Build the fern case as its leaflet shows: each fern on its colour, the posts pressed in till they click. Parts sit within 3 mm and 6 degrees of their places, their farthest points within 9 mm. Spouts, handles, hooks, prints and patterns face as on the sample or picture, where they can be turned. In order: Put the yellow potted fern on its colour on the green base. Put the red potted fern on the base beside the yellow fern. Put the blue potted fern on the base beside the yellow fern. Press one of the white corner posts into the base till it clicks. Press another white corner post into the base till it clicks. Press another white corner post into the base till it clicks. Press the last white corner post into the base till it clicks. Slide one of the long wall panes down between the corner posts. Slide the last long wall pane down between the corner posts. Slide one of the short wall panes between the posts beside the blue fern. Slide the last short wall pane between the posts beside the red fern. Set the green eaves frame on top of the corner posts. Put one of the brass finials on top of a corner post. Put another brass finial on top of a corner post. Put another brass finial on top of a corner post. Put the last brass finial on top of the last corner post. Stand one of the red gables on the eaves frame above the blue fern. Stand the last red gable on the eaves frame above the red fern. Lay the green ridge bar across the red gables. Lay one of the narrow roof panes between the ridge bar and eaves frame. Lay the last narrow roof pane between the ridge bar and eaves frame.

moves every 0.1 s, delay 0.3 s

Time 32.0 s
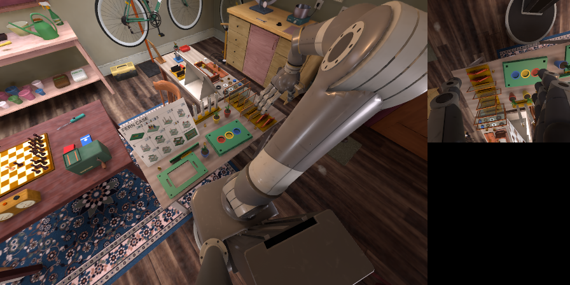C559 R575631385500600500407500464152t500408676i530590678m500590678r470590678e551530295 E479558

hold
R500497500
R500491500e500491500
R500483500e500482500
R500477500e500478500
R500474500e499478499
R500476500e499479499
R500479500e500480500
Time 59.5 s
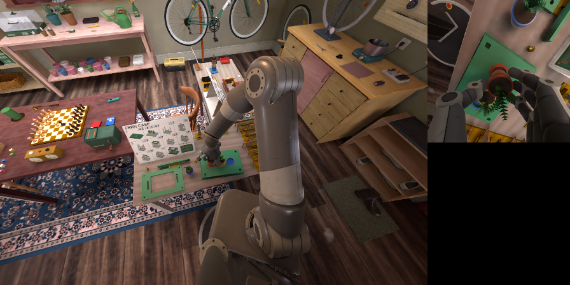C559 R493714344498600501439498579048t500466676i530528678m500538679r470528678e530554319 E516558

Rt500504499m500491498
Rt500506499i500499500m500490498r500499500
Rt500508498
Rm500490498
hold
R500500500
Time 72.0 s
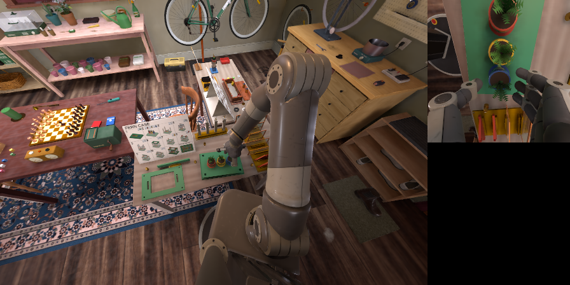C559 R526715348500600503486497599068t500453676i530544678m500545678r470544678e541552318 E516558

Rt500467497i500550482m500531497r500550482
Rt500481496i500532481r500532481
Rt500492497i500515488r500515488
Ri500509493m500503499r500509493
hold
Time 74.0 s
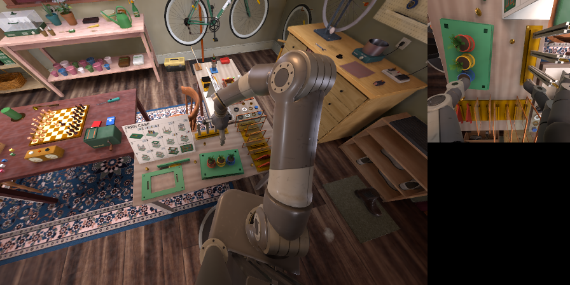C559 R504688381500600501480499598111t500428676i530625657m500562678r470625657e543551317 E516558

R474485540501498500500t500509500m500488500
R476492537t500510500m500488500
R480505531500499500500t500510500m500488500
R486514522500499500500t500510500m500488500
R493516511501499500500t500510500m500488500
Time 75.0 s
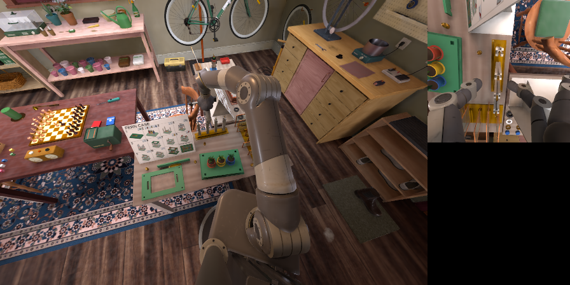C559 R485685411500600501475499597049t500454676i530625657m500527678r470625657e529574333 E516558

Rt500502499m500497499
Rt500504499i500498502m500491498r500498502
Rt500501500i500499500m500499500r500499500
Rt500506499i500499501m500495499r500499501
R500503500t500502500i500501498m500505501r500502498
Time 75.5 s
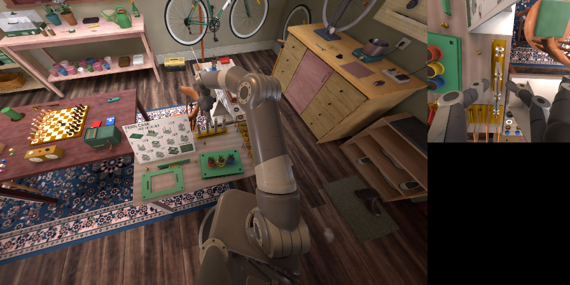C559 R485686411500600502475498597032t500468676i530625657m500524678r470625657e529573332 E516558

R500509500500499501500t500502500i500503497m500501500r500503497
R500515500t500502501i500504496m500504501r500503497
R501518500r500503497
R500519500r500504496
R500520500
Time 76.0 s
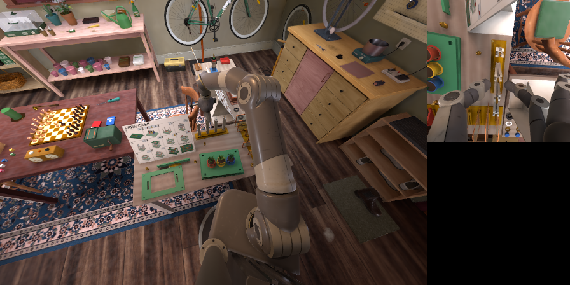C559 R485688411499600501474498597027t500471675i530621660m500522677r470622660e529574333 E516558

R500519500i500505496m500501500
R500515500r500505496
R500510500t500506500i500502498m500495500r500503497
Rm500490500
R500501500t500506500m500495500
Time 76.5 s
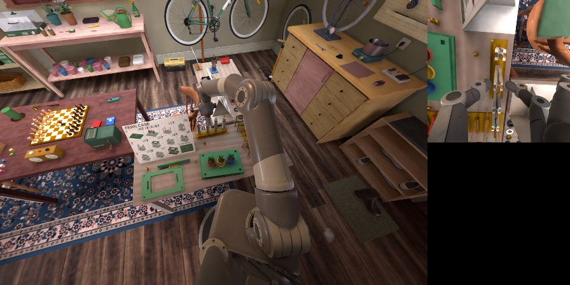C559 R485699411499600501474498597028t500473676i530624658m500524678r470622660e529580336 E516558

R500501499t500506500m500495500
Rt500505498i500499501m500493497
Rt500513494i500495505m500479491r500494505
Rt500520490i500493506m500468483r500493506
Rt500519491i500492506m500469485r500492506
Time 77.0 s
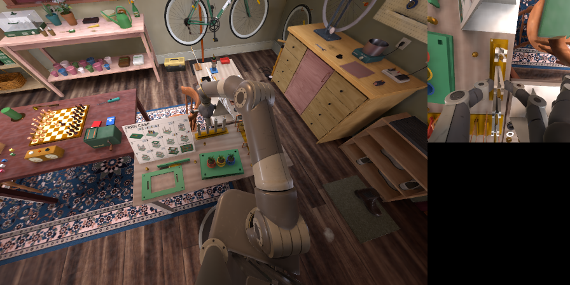C559 R485701411499600502474498597016t500479677i530625657m500518679r470624657e528581336 E516558

Rt500519492i500491507m500469485r500492506
R500496500t500520491i500494504m500467483r500492506
R500488500i500497502r500492505
R500479499r500492505e504489496
R500472496500501500500i500502499r500492505e505484494
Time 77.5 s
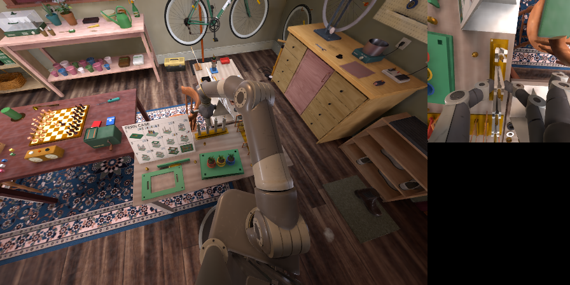C559 R485701411499600502474498597012t500481675i530610669m500517677r470614665e528581336 E516558

R500470486500502500500r500492505
R497470471500502500500r500492504
R494478459499502500500r500493504
R493489453499503500500r500494503
R493498450499503499500
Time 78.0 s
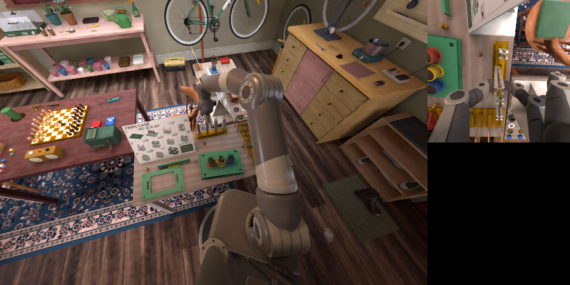C559 R484688406499600502476498597012t500481675i530608671m500517677r470602673e530573332 E516558

R493500449499502500500
R493499449500502500500
R493499449500503500500
R493506454499503500500
R494518463499502500500
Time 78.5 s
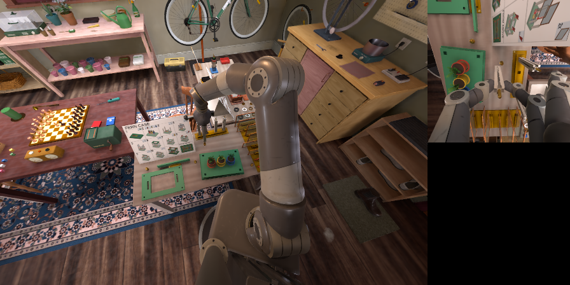C559 R481684380499600502481498598012t500481675i530608670m500517677r470595676e531555320 E516558

R497523476499502500500
R499520489e497508508
R500513497
hold
R500501500
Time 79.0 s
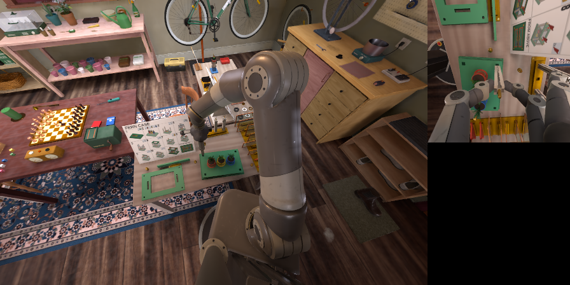C559 R478691360499600502486498599012t500481675i530608670m500517677r470595676e527548312 E516558

R500500500
hold
hold
hold
R500503499501500500500
R501506499503500500500
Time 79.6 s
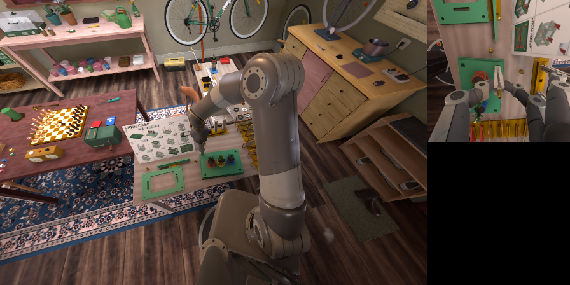C559 R477694360499600502485498599012t500481675i530608670m500517677r470595676e527550314 E516558

R500507499
R499506500
R501506501
R501505501
R500503500
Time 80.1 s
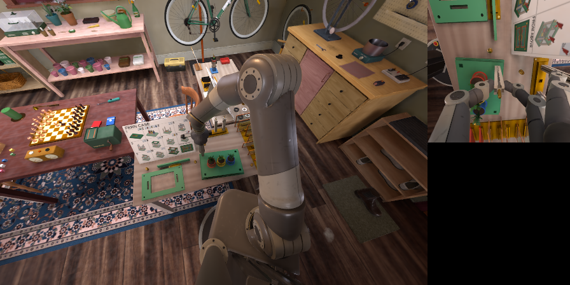C559 R477696360499600504485496599012t500481675i530608670m500517677r470595676e525551314 E516558

hold
hold
hold
R500503499
R500506499
R500508500
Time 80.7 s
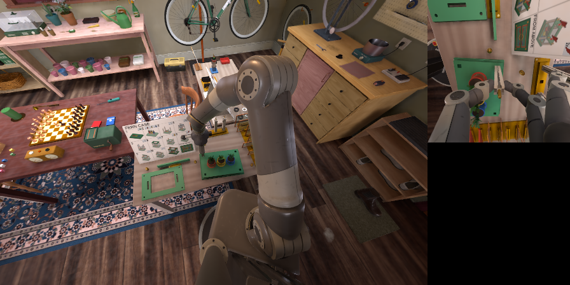C559 R478698360499600504485496599012t500481675i530608670m500517677r470595676e524552315 E516558

R500508500
R501511499
R501513499t500521491m500465482
R500515499t500522490m500464482
R500518500
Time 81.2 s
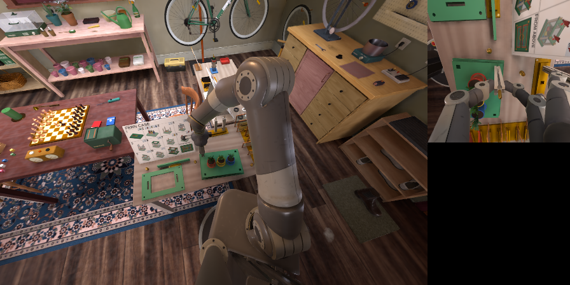C559 R477700361499600505486495599012t500482675i530608670m500517677r470595676e523553317 E516558

Rt500522490m500464482
hold
hold
R501510499
R501504499
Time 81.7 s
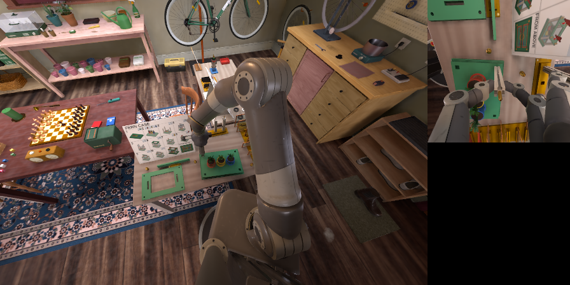C559 R477701361499600505486495599011t500482674i530608670m500517676r470595676e522554318 E516558

R500500499
R500497499
R500496499
hold
hold
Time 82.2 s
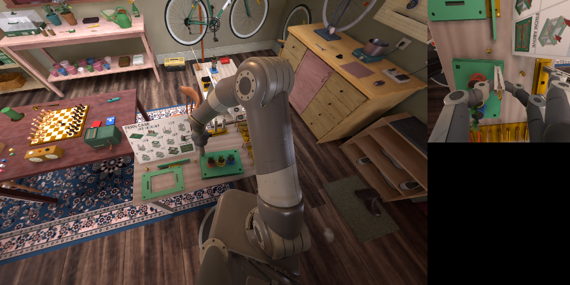C559 R478700360499600505486495599012t500481674i530608670m500517677r470595676e523553316 E516558

R500498500t500518493m500472487
R500499500t500506498m500490497
Rt500499500m500501500
R501500500t500498500m500502500
R501500500t500497499m500503499
R500498500t500497499m500503499
R500491500m500503500
R500483500t500498501i500506496m500503501r500511494
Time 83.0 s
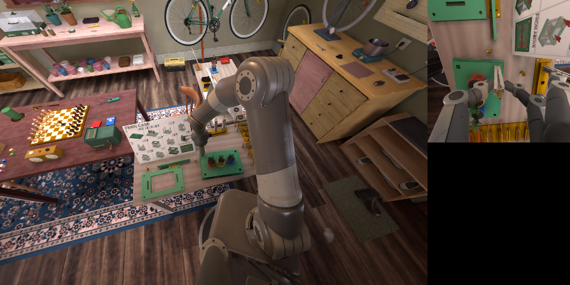C559 R478700360499600504485495599017t500478675i530608670m500519678r470595676e523553316 E516558

R501472499t500498501i500508494m500503501r500517491
R503463501500499500500t500498501i500508494r500520488
R506462508499498500500i500508493r500516489
R508468516499497499500t500498500i500509493m500501500r500512491
R503484532499498499500i500507494r500508493
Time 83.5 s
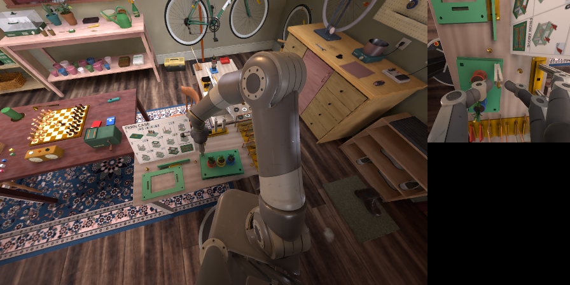C559 R478690360499600505485495599025t500475675i530614666m500523678r470608670e526549312 E516558

R495498545498498500500i500505496r500505496
R489504551498498500500
R487503551500498500500
R486501549500498500500
R486501548500498500500
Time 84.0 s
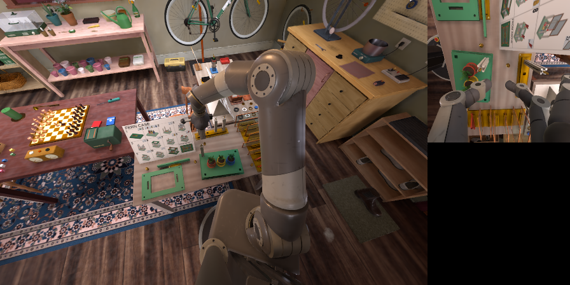C559 R478680376499600502481498598028t500473675i530624657m500524678r470624658e530549313 E516558

R487505546501498500500
R488508540501498500500
R492511524
R497513510501499500500
R500508503
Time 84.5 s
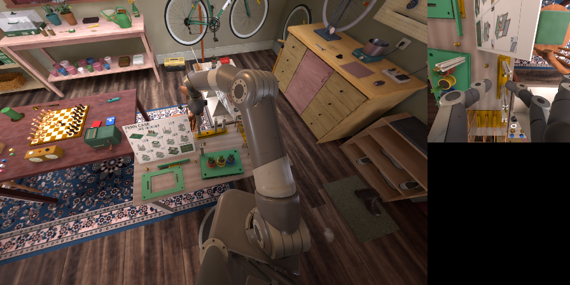C559 R471682402499600501477499597028t500473675i530625657m500524678r470624657e524567327 E516558

hold
R500500500
hold
hold
hold
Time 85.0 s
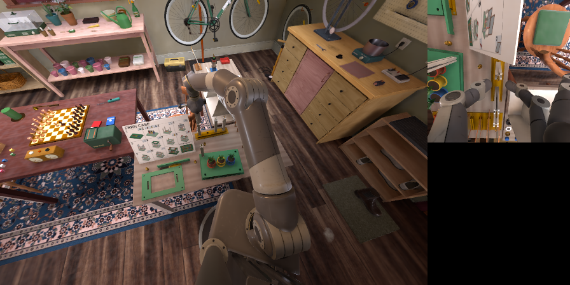C559 R469686407500600501476499597028t500473675i530625657m500524678r470624657e520575332 E516558

R499506500e503505503
R499512500
R500517500
R500519500500499500500
R500520499
R500520500
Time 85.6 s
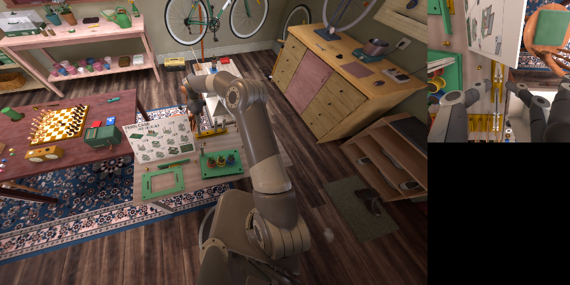C559 R469689407500600501476498597028t500473675i530625657m500524678r470624657e521577333 E516558

R500517500
R500512500t500503500m500496500
R500506500t500510500m500490500
R500502500t500505499i500499501m500491498r500499501
R500501500t500501500i500500499m500498500r500500499
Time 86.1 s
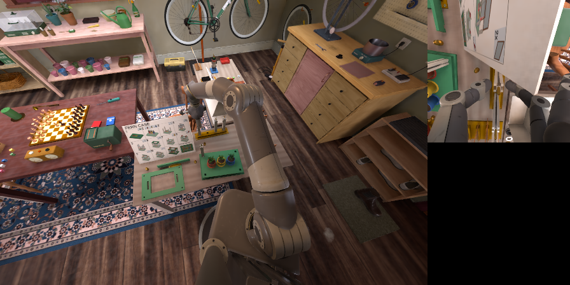C559 R469700407500600501475499597028t500473675i530625657m500524678r470624657e520583335 E516558

Rt500504498i500499500m500492497r500499500
Rt500514495i500497502m500478491r500497503
Rt500523490i500496504m500466483r500496504
Rt500524490i500495504m500466482r500494505
R500500499i500494504r500492506
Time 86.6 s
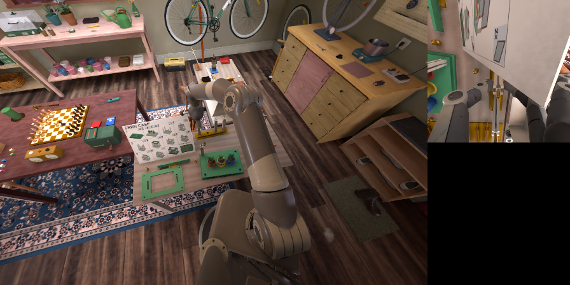C559 R469701407500600501475499597015t500478675i530620661m500517677r470620661e520584336 E516558

R500499499i500494504m500466482r500493505
R500492500i500493505
R501483500i500492505r500499501
R503474498500501500500
R507469495i500497501r500501499
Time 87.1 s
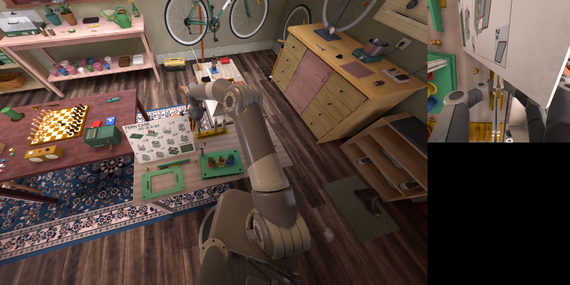C559 R469701407500600501475499597012t500480675i530611668m500515677r470608670e520584335 E516558

R520470489500501500500i500497501
R533475482500502500500i500496502r500499500
R542485477499502500500i500494503r500497502
R545495474499502500500r500495503
R546500474499502500500
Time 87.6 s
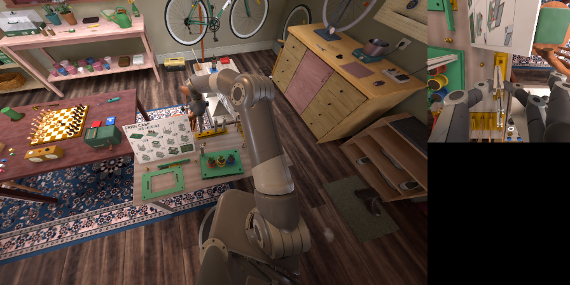C559 R476687403500600502477498597012t500480675i530602673m500515677r470607670e524573331 E516558

R546500474499502500500i500497501r500498501e529477484
R546499474i500497501r500498501e527479483
R546499474499502499500e524480482
R545500474
R545500474500502500500
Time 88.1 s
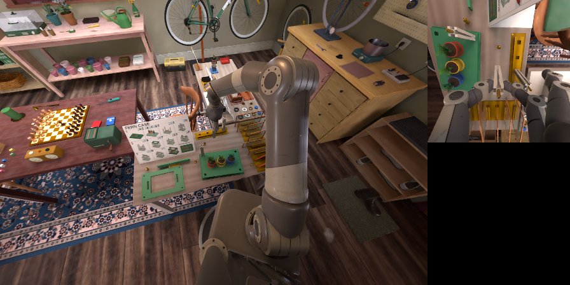C559 R500684389499600502480498598012t500480675i530596676m500515677r470603673e540556321 E516558

R546500474500502500500
R545501475499502500500
R538511479
R529521484499501499500
R516523491
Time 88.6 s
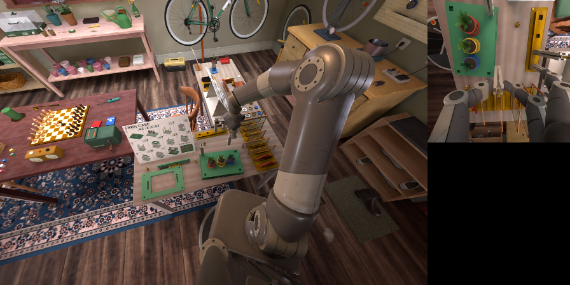C559 R525684375499600502484497599012t500480675i530594676m500515677r470602674e552546310 E516558

R506517497500501500500
R501509499
R500503499
R500500500
hold
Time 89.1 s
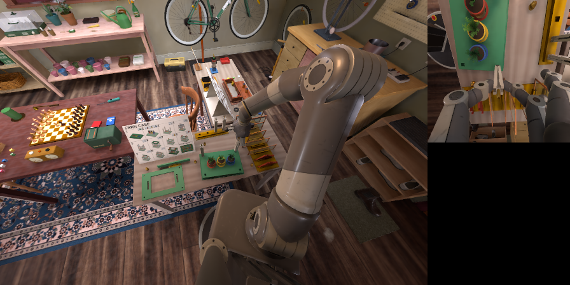C559 R536694369499600502486498599012t500480675i530594676m500515677r470602674e558546310 E516558

hold
R500503500501501499500
R500507500502501499500
R500507500
R501506500
R501506499
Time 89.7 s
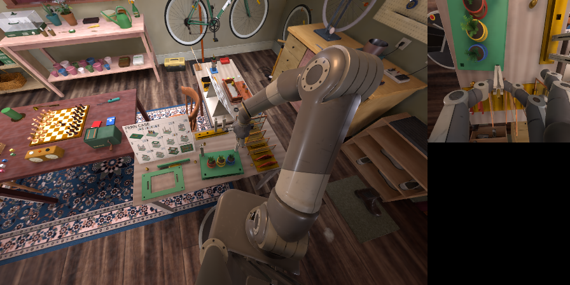C559 R536695369500600503486497599012t500480675i530594676m500515677r470602674e557547311 E516558

R500506499
hold
hold
hold
R500503500
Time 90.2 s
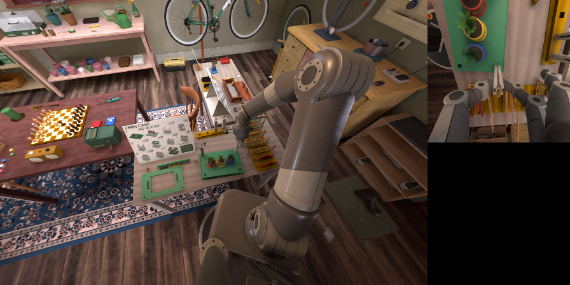C559 R536698368500600503486497599012t500480675i530594676m500515677r470602674e556548313 E516558

R500507500
R500508500
R500508500
R500511500
R500514500
R501516500
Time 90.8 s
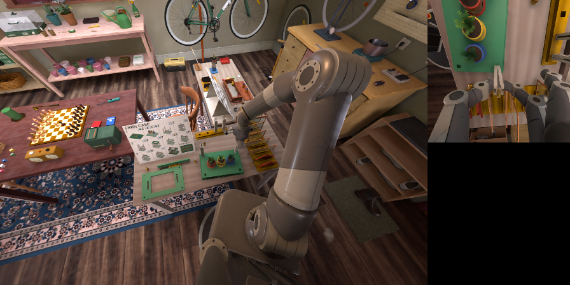C559 R536700369500600504486496599012t500480675i530594676m500516677r470602674e556549314 E516558

R501518500
R500518500
hold
hold
R501510500
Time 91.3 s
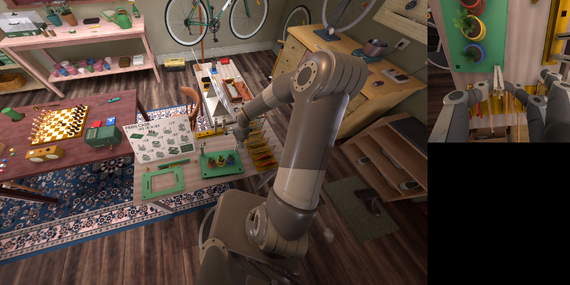C559 R536701370500600504486496599011t500480674i530594676m500515675r470602674e555550316 E516558

R501505500
R500501499
R500497499
R500497499
hold
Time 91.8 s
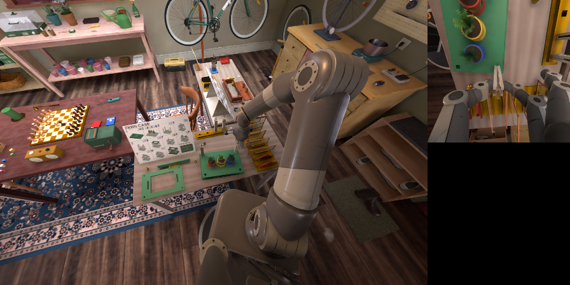C559 R536701369500600504486496599012t500480674i530594676m500515676r470602674e556550315 E516558

hold
R500499500t500512495m500482492r500499500
Rt500500499m500499500r500499500
R500500500t500499500m500501500r500501500
Rt500498500m500502500
R500500500t500497500m500503500
R500498500m500503500r500499500
R500491500
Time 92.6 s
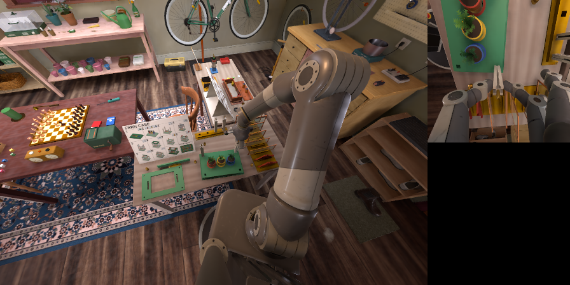C559 R536700369500600504486497599016t500477675i530594676m500517677r470601674e556549314 E516558

R500481499i500514493m500504500r500510493
R500468499t500499500i500520489m500504501r500515491
R500458500500502500500i500522486r500516489
R498453503501512501500i500515489m500502501r500513490e501480471
R494453508501523503500t500499500i500510492r500509492e497482473
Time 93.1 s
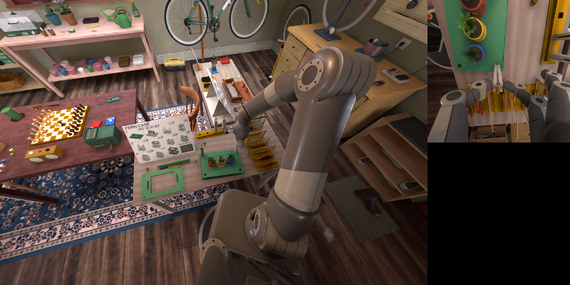C559 R536696369500600504486496599023t500475675i530598675m500521677r470603672e556547311 E516558

R485463520501528504500i500506495m500501500r500506495
R476477531501530504500i500504497
R471496538501531504500m500501500
R470510539502530504500i500501499
R470516539503530504500
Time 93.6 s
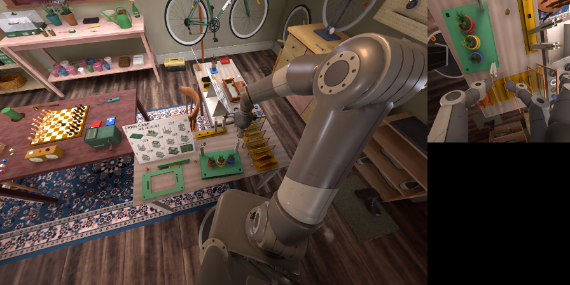C559 R533672373498600506516494599027t500474675i530622659m500524678r470623658e554537299 E516558

R470517539503530503500
R470518539503530503500i500503497
R470519538503529504500
R471518537503528504500
R474516534503527503500
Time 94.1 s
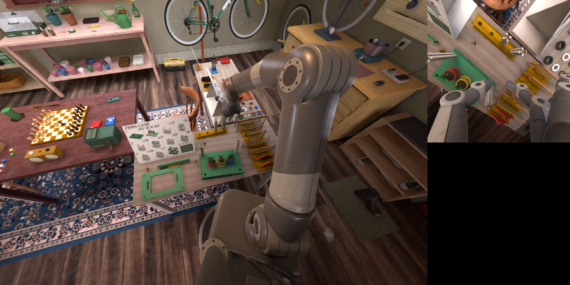C559 R516676394496599510568495573028t500473675i530622660m500525678r470624657e543547312 E516558

R481513525503520502500
R489510515503513501500
R496506507502506501500
hold
hold
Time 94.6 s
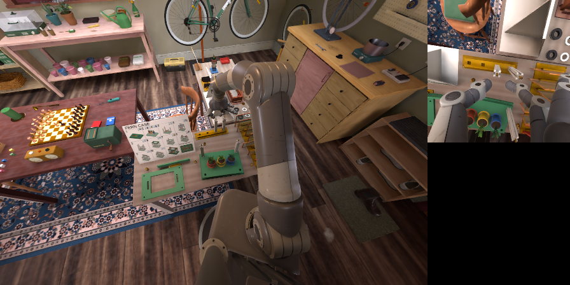C559 R502684413497599515595498531028t500473675i530622659m500525678r470624657e529560324 E516558

hold
hold
R499506500501501497500
R498513500502501495500
R498518500502501496500
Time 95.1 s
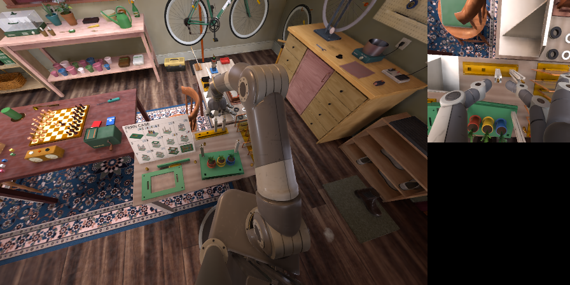C559 R501686415497599517597498525028t500473675i530622659m500525678r470624657e527562325 E516558

R499519500
R502520499
R500520500e501511507
R499517500
R500512500t500503500i500503497m500496500
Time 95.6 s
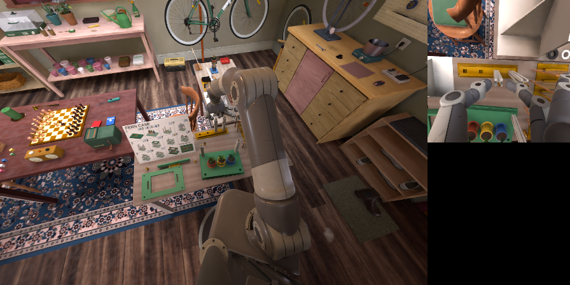C559 R501693415503598519597493524028t500473675i530622659m500525678r470624657e522565326 E516558

R501506500t500507500m500493500
R501503499t500506498i500501499m500491497r500499501
R501502500499499503500t500502500i500503497m500498500r500500499
R502501501498499506500
R503500501t500509497i500502499m500486495r500499501
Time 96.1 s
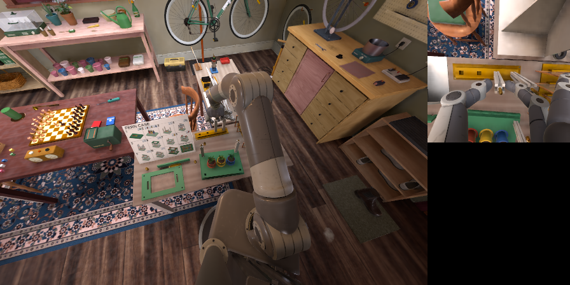C559 R500701415503598519597493524022t500476675i530622660m500521678r470624657e522570329 E516558

Rt500518493i500498502m500472487r500498502
Rt500523489i500494505m500465481r500495504
Rt500522490i500492506m500467482r500492506
R501498500t500523490i500492506m500467482r500491506
R501492500i500493505r500492506
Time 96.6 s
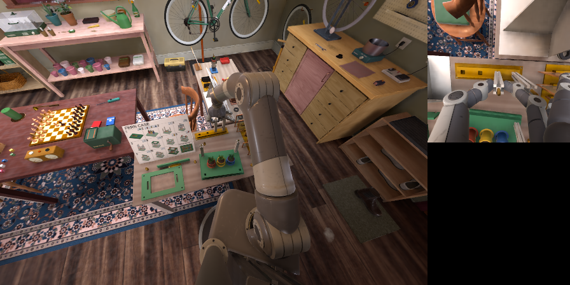C559 R501701415497598517597498525013t500480675i530621660m500516677r470620661e526570330 E516558

R500484499i500492505r500492505
R499475497i500493505m500466482r500493505
R499469493i500494504r500497502
R496467481500501500500r500498501
R494468469500502500500i500501499r500502499
